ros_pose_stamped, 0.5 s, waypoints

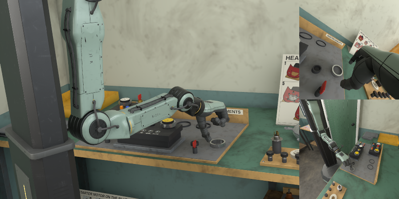R 555 93 91, 32 8 -94, 92 22 33, 45, tips 20 12 149, 20 100 150, 8 52 89, -13 48 79. Base. Camera -476 -1279 747, 47 83 -29, 85 -51 -9
pose: {position: {x: 0.5549, y: 0.0933, z: 0.0906}, orientation: {x: 0.610, y: 0.774, z: 0.133, w: 0.104}}
gripper: {position: 0.0447}
thumb: {thumb_x: 0.0199, thumb_y: 0.0123, thumb_z: 0.1490}
index: {index_x: 0.0197, index_y: 0.0998, index_z: 0.1501}
middle: {middle_x: 0.0081, middle_y: 0.0524, middle_z: 0.0893}
ring: {ring_x: -0.0133, ring_y: 0.0483, ring_z: 0.0792}
base: {forward: 0.0000, left: 0.0000, turn_left: 0.000}

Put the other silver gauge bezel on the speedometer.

pose: {position: {x: 0.5825, y: 0.1198, z: 0.0601}, orientation: {x: 0.618, y: 0.786, z: 0.018, w: 0.014}}
gripper: {position: 0.0443}
thumb: {thumb_x: 0.0199, thumb_y: 0.0124, thumb_z: 0.1490}
index: {index_x: 0.0197, index_y: 0.0997, index_z: 0.1500}
middle: {middle_x: 0.0082, middle_y: 0.0524, middle_z: 0.0894}
ring: {ring_x: -0.0133, ring_y: 0.0482, ring_z: 0.0785}
